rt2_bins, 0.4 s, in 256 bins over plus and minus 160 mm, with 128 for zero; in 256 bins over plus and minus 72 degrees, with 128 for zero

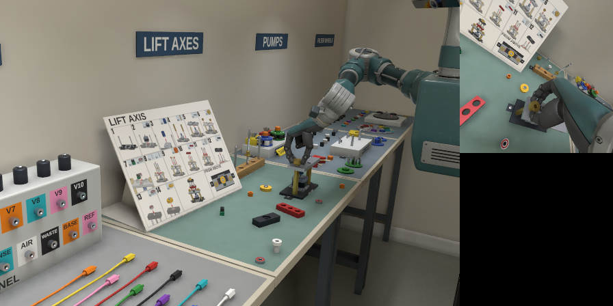R 433 -35 119, -2 0 -100, 99 -17 -2, 18, tips 13 31 124, 24 63 125, 6 65 124, -10 43 56, -22 42 51. Base. Camera -10 1234 504, 45 -85 -27, -87 -48 5

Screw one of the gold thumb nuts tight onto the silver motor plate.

0 128 127 129 128 128 127 245 129 128 129 128 129 128 128 128 128 128 128 128 128 128 128 128 128 128
